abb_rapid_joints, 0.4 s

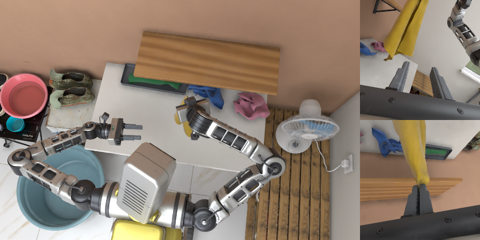R joints 118 44 -75 113 -88 84 -132, 444 -100 1198, 61 29 -74, -43 90 0, 3. L joints 74 77 -96 126 6 35 -99, 346 96 1020, 12 -99 0, -95 -11 29, 42. Torso joints 371. Base. Camera -19 -168 2320, 32 7 -94, 16 -99 -2
T_ROB_R: MoveAbsJ [118.3,43.9,-75.3,112.8,-88.3,84.2,-131.9], vmax, fine, tool0;
T_ROB_R: g_MoveTo 2.6;
T_ROB_L: MoveAbsJ [74.4,76.6,-95.7,125.9,6.2,34.7,-98.9], vmax, fine, tool0;
T_ROB_L: g_MoveTo 41.9;
Set_torso [370.8];
Set_base [0.0,0.0,0.0];

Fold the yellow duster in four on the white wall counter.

T_ROB_R: MoveAbsJ [119.9,42.6,-74.1,109.7,-86.6,86.0,-133.4], vmax, fine, tool0;
T_ROB_R: g_MoveTo 4.2;
T_ROB_L: MoveAbsJ [67.4,72.2,-92.4,125.8,19.0,30.9,-104.1], vmax, fine, tool0;
